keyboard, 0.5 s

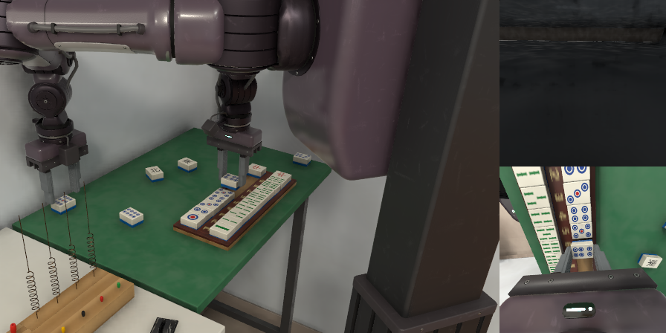R -6 515 986, 1 100 0, -88 0 48, 39. L -352 526 901, 0 100 0, 54 -1 84, 52. Base. Camera 568, 3 44 90, 100 -6 0

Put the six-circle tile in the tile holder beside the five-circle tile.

R> a3 f22 s3 x9 L> f19
